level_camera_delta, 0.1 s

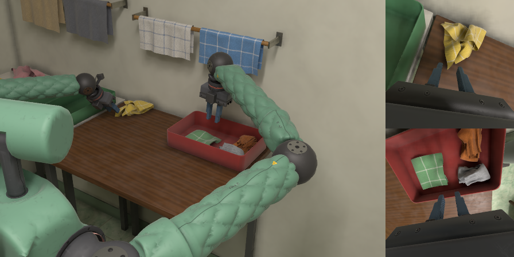R 87 742 1434, -8 100 5, 83 9 -56, 26. L -333 860 1725, 40 77 49, 85 -12 -51, 35. Camera 903, 1 48 88, 100 -2 0

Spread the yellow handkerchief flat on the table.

R500500500 L502504503
